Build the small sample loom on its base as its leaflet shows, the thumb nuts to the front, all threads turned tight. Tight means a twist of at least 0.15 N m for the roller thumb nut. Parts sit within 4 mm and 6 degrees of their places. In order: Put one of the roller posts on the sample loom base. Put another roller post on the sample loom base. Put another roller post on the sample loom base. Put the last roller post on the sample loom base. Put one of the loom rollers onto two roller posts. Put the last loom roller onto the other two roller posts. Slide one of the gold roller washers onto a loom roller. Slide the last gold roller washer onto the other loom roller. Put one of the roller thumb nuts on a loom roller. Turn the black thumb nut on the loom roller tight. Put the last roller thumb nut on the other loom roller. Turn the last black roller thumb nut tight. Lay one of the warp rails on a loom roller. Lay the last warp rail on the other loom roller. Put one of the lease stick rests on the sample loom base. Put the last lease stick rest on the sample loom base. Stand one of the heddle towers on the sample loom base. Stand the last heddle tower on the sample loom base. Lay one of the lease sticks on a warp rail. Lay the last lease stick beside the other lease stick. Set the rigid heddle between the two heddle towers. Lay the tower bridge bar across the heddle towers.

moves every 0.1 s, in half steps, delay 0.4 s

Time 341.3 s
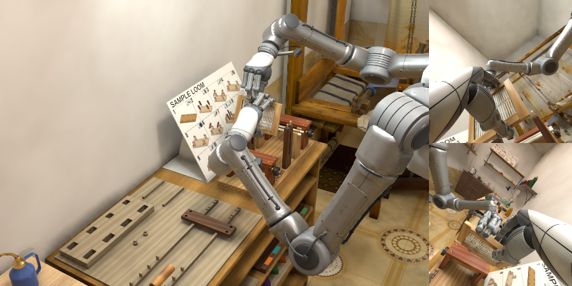C531 R527660583482594470449465421013t516533635i526563635m507562636r489543571e629645607 L535671571549535580482594470095t509505634i526394635m507394635r489453560e557709465

Rt501518495i498490497r500500497 Lt500491501i499506501m500505500
Rt501518494r500500497 Lt500501500i500501500m500501500
Rt501518494m500492496r500500497 Li500499500m500499500
Rt501518494i498490496r500501497
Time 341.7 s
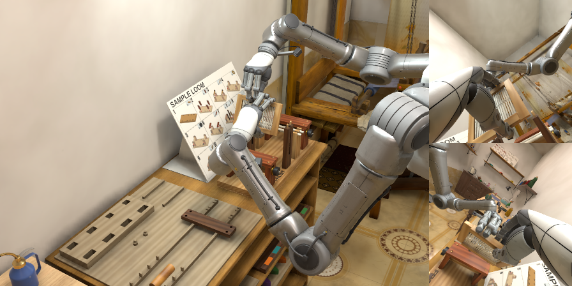C531 R528660583482594470449465421011t516535634i526562636m506562635r489544568e629645607 L535671571549535580482594470095t509505634i526394635m507394635r489453560e557709465

Rt501518494r500501497 L497494490t500499501i500498500m500498500
Rt501518494r500501497 L487486472t500500501m500498500
Rt501518494 L479480459t500503500i500496500m500496500
Rt501518494r500501498 L477480457m500496500r500502503
